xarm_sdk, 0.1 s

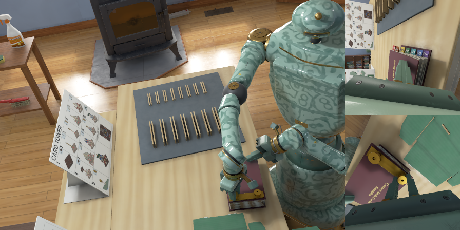R 631 8 82, 0 -2 -100, 99 15 0, 22. L 459 -51 73, 44 -67 -60, -33 50 -80, 0. Base. Camera 1254 543 1257, -46 -58 -67, -68 72 -16
right.set_servo_cartesian([631.5, 7.7, 81.7, 179.9, 0.9, 98.8])
right.set_gripper_position(172)
left.set_servo_cartesian([459.3, -50.9, 72.6, -126.9, 0.0, -146.7])
left.set_gripper_position(0)
base.move(0.0, 0.0, 0.0)

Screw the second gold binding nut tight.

right.set_servo_cartesian([631.7, 9.9, 82.4, 180.1, 0.7, 116.8])
right.set_gripper_position(257)
left.set_servo_cartesian([460.1, -50.6, 69.5, -127.5, 0.1, -146.7])
left.set_gripper_position(2)
base.move(0.1, -0.1, 0.0)
